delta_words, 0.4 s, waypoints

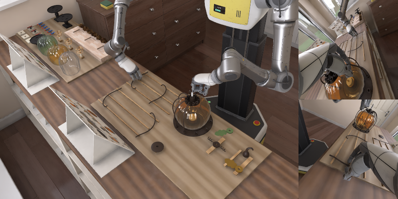R -184 1101 1357, 19 97 15, 62 0 -78, 8, tips 17 34 123, 18 69 124, 7 47 80, -11 43 71. L 140 976 1046, -16 99 5, 88 17 -44, 0, tips 18 -42 121, 21 -58 124, 7 -47 70, -11 -41 65. Base. Camera 1903, -7 69 72, 99 10 0

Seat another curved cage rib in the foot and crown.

R right 0 close 8t501506500i501494500m500501500r500500500 L down 2t500499499i500501500m500500500r500501501 B500500500
